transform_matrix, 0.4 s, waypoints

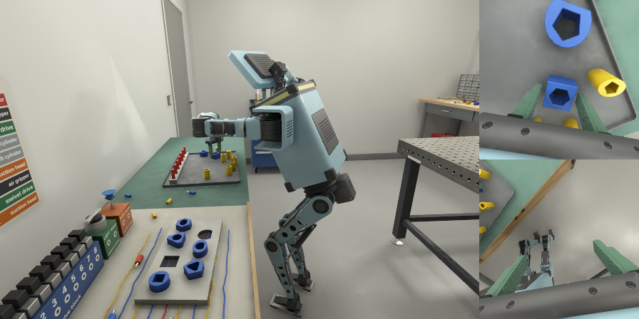R 307 -303 331, 0 0 -100, 0 -100 0, 110. L 528 10 36, 0 0 -100, -20 -98 0, 58. Base. Camera -381 1263 528, 48 -81 -33, -87 -49 -4
right matrix: 1.000 0.000 0.000 0.307 0.000 -1.000 0.004 -0.303 0.000 -0.004 -1.000 0.331; gripper: 0.110
left matrix: 0.980 -0.200 -0.005 0.528 -0.200 -0.980 -0.002 0.010 -0.004 0.002 -1.000 0.036; gripper: 0.058
base: 0.000 0.000 0.000

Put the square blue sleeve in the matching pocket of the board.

right matrix: 1.000 0.001 0.000 0.307 0.001 -1.000 0.004 -0.303 0.000 -0.004 -1.000 0.331
left matrix: 0.980 -0.200 0.004 0.528 -0.200 -0.980 0.001 0.010 0.004 -0.002 -1.000 0.035; gripper: 0.035
